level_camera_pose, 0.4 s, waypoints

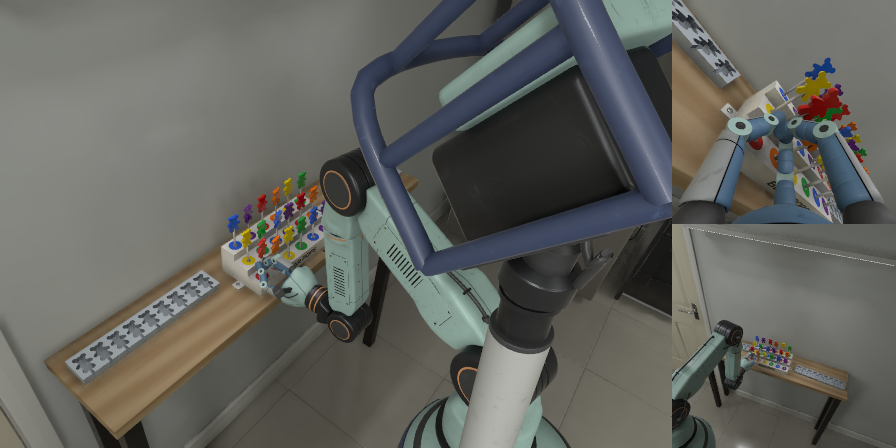R -100 827 836, -80 -1 60, 53 -46 71, 1, tips 0 -7 146, -7 -1 133, -8 8 146. Base. Camera 908, 5 64 77, 100 -9 0
R475707459420499560553454571001t500500500i500500500m500500500 B500500500

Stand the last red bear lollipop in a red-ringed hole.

R475709459420500560553454571000t500511494i501498500m509491494
